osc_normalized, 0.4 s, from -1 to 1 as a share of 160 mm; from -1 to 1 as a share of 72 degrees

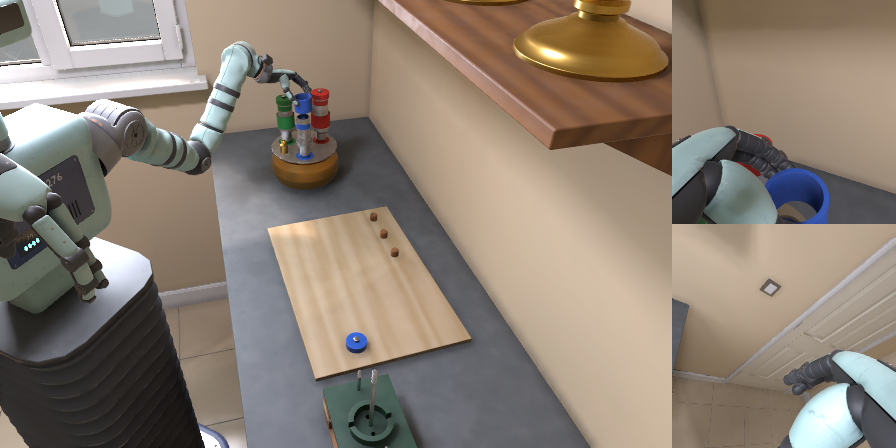R 496 -260 632, 0 0 -100, 100 0 0, 81, tips 13 -10 103, 18 89 104, 3 90 105. L 192 744 304, 68 -6 -73, -8 -100 0, 45, tips 13 -9 105, 20 -66 105, 5 -67 105. Base. Camera 841 -446 920, -33 71 -62, 91 42 0

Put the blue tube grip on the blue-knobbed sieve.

[0.001, 0.002, -0.001, 0.000, 0.000, 0.000, -1.00, 0.000, 0.000, 0.000, 0.000, 0.000, 0.000, 0.000, 0.000, 0.000, -0.034, 0.036, -0.091, -0.004, -0.001, 0.021, 0.25, 0.000, 0.000, 0.000, 0.000, 0.000, 0.000, 0.000, 0.000, 0.000, 0.000, 0.000, 0.000]
